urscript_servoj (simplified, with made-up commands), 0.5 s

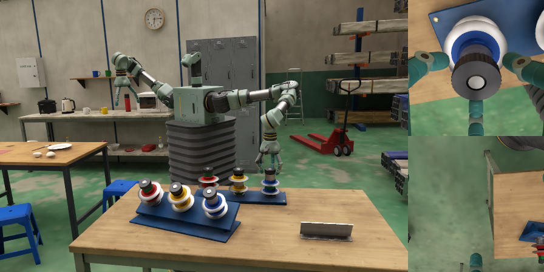R joints -28 134 56 111 -85 111 107, 373 -256 462, 0 0 -100, 0 100 0, 142, tips 0 -82 147, 71 41 147, -71 41 147. L joints 72 124 -96 120 -114 78 -65, 120 586 149, 0 0 -100, 78 -62 0, 64, tips 0 40 146, 34 -20 147, -34 -20 147. Torso joints 440. Base. Camera 1341 1415 647, -68 -70 -21, -71 70 -5
right: servoj([-0.4961, 2.3325, 0.9705, 1.9416, -1.4803, 1.9354, 1.8608])
right: rq_move(0)
right: set_thumb([0.000, -0.082, 0.147])
right: set_index([0.071, 0.041, 0.147])
right: set_middle([-0.071, 0.041, 0.147])
left: servoj([1.2515, 2.1709, -1.6785, 2.0928, -1.9817, 1.3675, -1.1424])
left: rq_move(141)
left: set_thumb([0.000, 0.040, 0.146])
left: set_index([0.034, -0.020, 0.147])
left: set_middle([-0.034, -0.020, 0.147])
set_torso([0.440])
set_base([0.000, 0.000, 0.0000])

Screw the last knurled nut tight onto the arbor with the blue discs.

left: servoj([1.4468, 2.1857, -1.7391, 2.0953, -2.0964, 1.5449, -0.0293])
left: rq_move(140)
left: set_thumb([0.000, 0.039, 0.146])
left: set_index([0.035, -0.020, 0.147])
set_base([0.000, 0.000, -0.0001])
